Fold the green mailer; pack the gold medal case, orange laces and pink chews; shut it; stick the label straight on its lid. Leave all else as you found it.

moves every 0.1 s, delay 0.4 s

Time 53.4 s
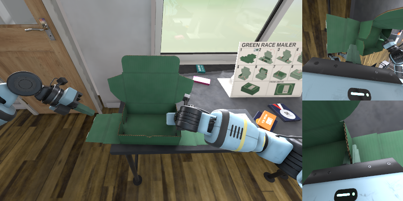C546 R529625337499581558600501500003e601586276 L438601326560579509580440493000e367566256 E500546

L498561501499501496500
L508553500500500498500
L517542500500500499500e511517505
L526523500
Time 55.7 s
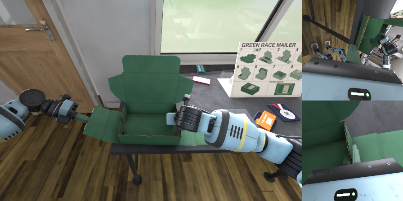C546 R529625337499581558600501500003e601586276 L436616325579561498561421498000e369575254 E500546

L519476500e499490505
L526472499
L529474499
L531479500
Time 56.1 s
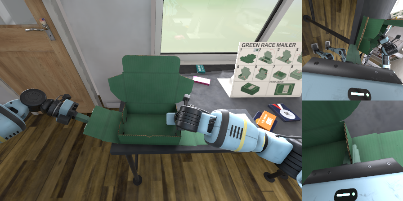C546 R529625337499581558600501500003e601586276 L436616326579561498561421498000e369575254 E500546

L533481501500500501500
L535485500500500502500
L537489500500500503512
L537496500500500504500
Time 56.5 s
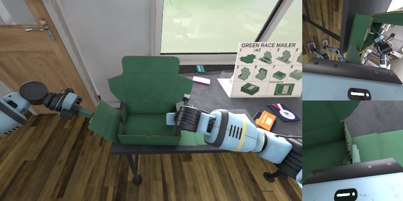C546 R529626337499581558600501500003e601587276 L446605325579561498561421498000e369572257 E500546

L536502501500500505533
L524507501500500506500
L512511501500500507525
L506513502501500510500e506494510
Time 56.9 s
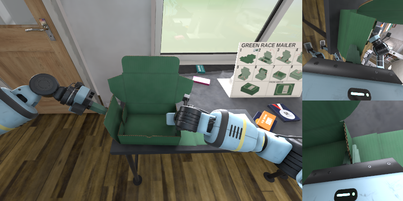C546 R529625337499581558600501500003e601587276 L460598325577564498564423498000e374572263 E500546

L506514503503500512514
L507515505506499515500
L508516507509499517500
L505516509511498519500
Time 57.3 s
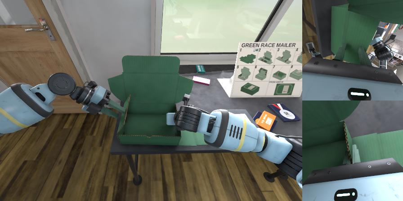C546 R529625337499581558600501500003e601587276 L470601325571571498571429498046e379573270 E500546

L503514509511497519496
L501512509511496518500
L500511509511496518492
L500512510512495517500
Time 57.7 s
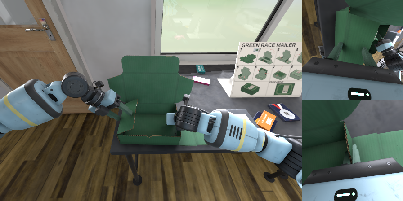C546 R529625337499581558600501500003e601586276 L473605326557582504582443494060e384570275 E500546

L500514510513495517489
L498515509513494516500
L499518509513494513491
L498525508511496508500e508509502
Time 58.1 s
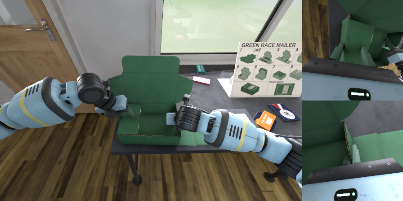C546 R529625337500581558600501500003e601587276 L474610329533592520594469490054e390567281 E500546

L498530506507499502482
L495523503503500500500
L496515501500500500490
L496512501498500500490
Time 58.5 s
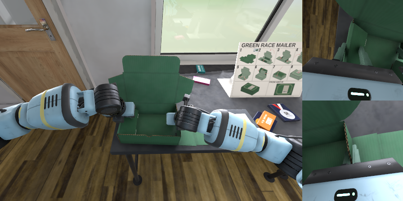C546 R529625337500581558600501500003e601587276 L472615332504591542600498496038e397567286 E500546

L495509501498500500490
L495509501498499500490
L497508501499499501490
L498507501499499501490
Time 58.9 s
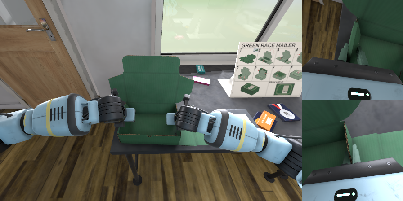C546 R530625337500581558600501500003e601587277 L471619334502587550600500496026e396569285 E500546

L499507501499499501490
L499507500499499501491
L500506500499500501492
L500506500499500501492
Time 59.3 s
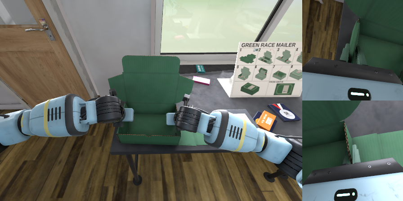C546 R529625337500581559600501500003e601587276 L470620333503587549600499496020e395569284 E500546

L500506500499499501493
L501506500499499501494
L501505500499499501494
L502505500499500500494
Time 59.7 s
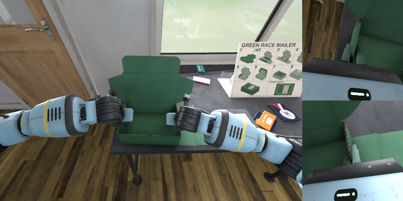C546 R529625337500581559600500500003e601587276 L469620333502587549600499497015e394569284 E500546

L502505500499500500495
L502505500499499501495
L502504500499499501495
L502501500499499500500
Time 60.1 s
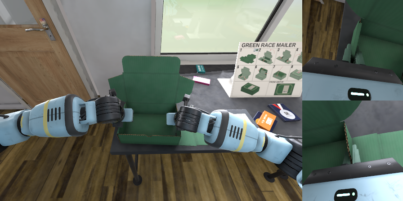C546 R529625337500581558600500500003e601587276 L469620334502587549600500496010e395569284 E500546

L503497500
L503496500
hold
hold
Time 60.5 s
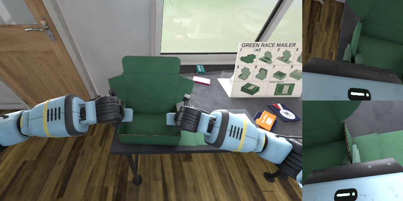C546 R529625337500581558600500500003e601587276 L469620333502587549600500496009e394569283 E500546

L502500501
hold
hold
R500512500499500498508 L502504501499500500508
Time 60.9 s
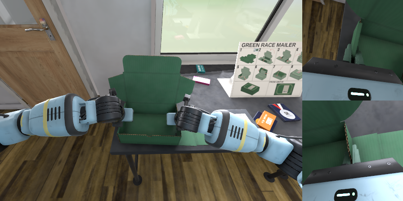C546 R529625337499581558600501500003e601587276 L469619333501587549600501497009e395569284 E500546

L501508502
L501511503499500501500
R500512500499499500500 L501512503499500503500
L501515503
L501517503499499503508
L501518502499499503500e507503503
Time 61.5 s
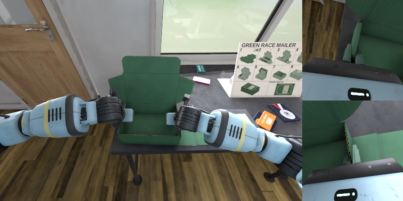C546 R530625337500581558600500500003e601587276 L469620334501587549600501496009e395570284 E500546

L501516502499500503508
L501518503499500503500
L500520503500500503500
L500520504
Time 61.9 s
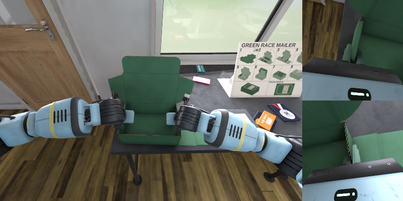C546 R529625337500581558600500500003e601587276 L469624335499587549600504496011e396571284 E500546

L500519504500499502508
L500518504501499502500
hold
hold
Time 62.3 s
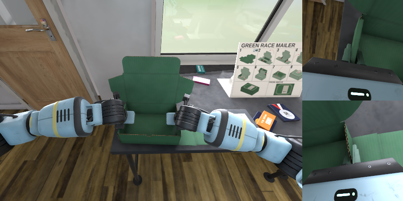C546 R530626338500581558600500500003e601587277 L468625335497588548600506495012e397571285 E500546

hold
hold
hold
hold
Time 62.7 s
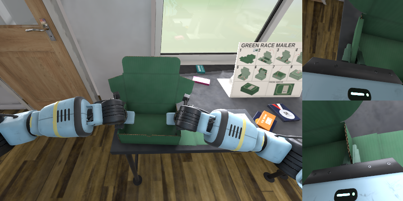C546 R529625338500581558600500500003e601587277 L468625335497588548600506495012e397571285 E500546

hold
hold
hold
hold
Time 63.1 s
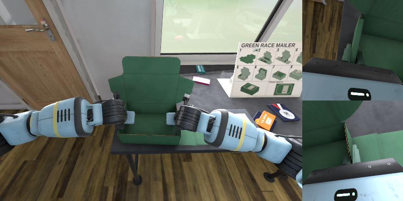C546 R529625338500581558600500500003e601587277 L468625335497588548600506495012e397571285 E500546

hold
hold
hold
hold
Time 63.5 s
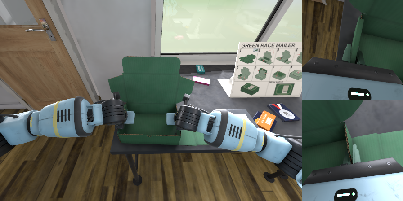C546 R529625337500581558600500500003e601587277 L468625335497588548600506495013e397571285 E500546

hold
R500507500499499500490 L502508503501499497490
R499504502 L503499504501499494500
R498503512 L501498513501499495494
R496503523499498499500 L499498523502499498495
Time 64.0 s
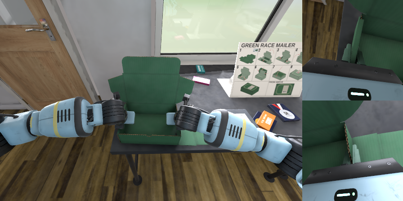C546 R529625337500581558600500500003e601587277 L468625335497588548600506495013e397571285 E500546

R496503528499498499500e489493511 L498498527502499499495
R495503529499498499500e488492511 L498498528501498500495
R495504529499497499500 L498499527
R495504528 L497500526501498499500
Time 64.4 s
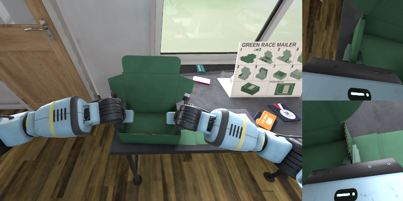C546 R529625337500581558600501500003e600586276 L469625335501588547600501496009e396571283 E500546

R495504528499498499500 L497500526501498499500
R495504526499498499500 L497500525501498499500e509496506
R497504516 L499500516
R498504506 L500500506
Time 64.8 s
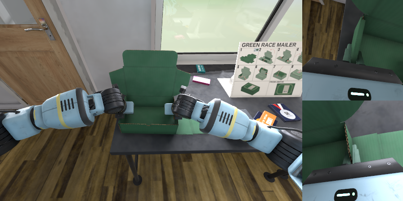C546 R528625351498581558600501502003e595584281 L467625347500588547600501498009e399570286 E500546

hold
hold
R499502499499499499510 L501500502
R499501499499499499521 L502501503501500499500
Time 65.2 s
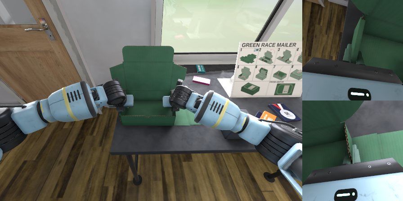C546 R526625362497581558600501504003e590582284 L466625357500588547600501499009e403569288 E500546

R499499499
R499495498
R499474494
R501452490499500501500e510479506 L500501499500500500500
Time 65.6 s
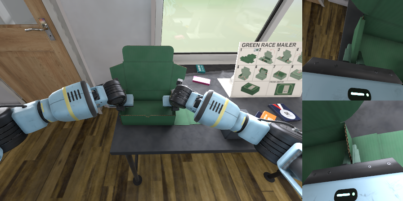C546 R527625362497581558600501504003e590582284 L466625357500588547600500499009e403569288 E500546

R505444486496499504500e516475505
R511449483491498508500e520478501
R519467482485496513500e526486493
R525482482481495518493
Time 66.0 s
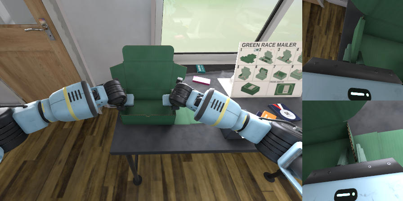C546 R526620360498582557600500505024e590580285 L467625358500588548600500499009e403569288 E500546

R528492485479494521500
R531496488479494522484
R537501494480495522500 L499500500501500497500
R544505501483495522500 L499500500501500495500
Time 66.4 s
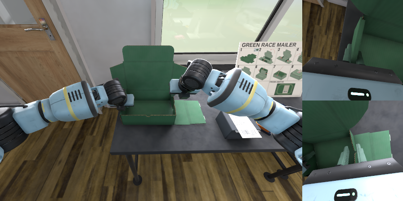C546 R531600354487587547599511507024e599571285 L467625358500588548600500499009e403569288 E500546

R550511509487497521500 L499500501500500494500
R553516515491498518500 L499500501500500493500
R544517515494499514500 L499500501501500494500
R536517513496499512500 L499500500501500495500
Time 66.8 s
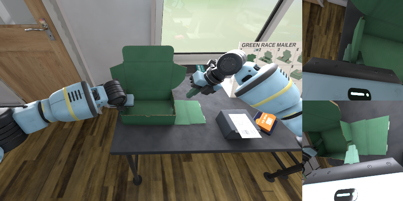C546 R544598349456588518590543507000e610572278 L466625357502588548600499499009e402569288 E500546

R530518511496500510500 L499500500501500496500
R522523508497500508500
R512530504499500506500
R506534501500500505500
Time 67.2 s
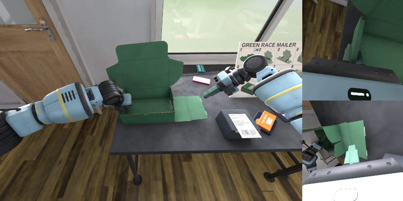C546 R565603354433574504574567502000e611574276 L466625358509587548599490499009e399570285 E500546

R499530501500500504500
R486517501500500502500
R475507501 L500500500500500499500
R472503500
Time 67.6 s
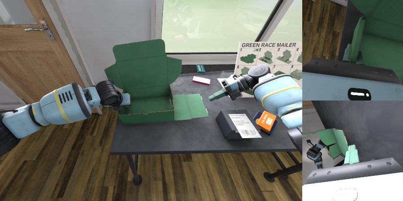C546 R575613358424565501565576500000e604573281 L466625357512587548599487499009e398571285 E500546

R475501500 L501500500501500500500
R484496500 L501501500500501504500
R491492500 L501501500500501507500
R494491501 L502501500501500507500
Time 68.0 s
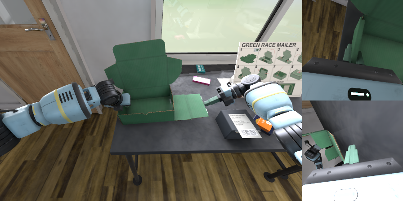C546 R571621358421561501561579500000e599577282 L466625357512587548599487499009e398571285 E500546

R494491501e504497500 L502500500501500507500
R494491500 L502501500501500507500
R495492500 L502501500501500506500
L501501500500500504500
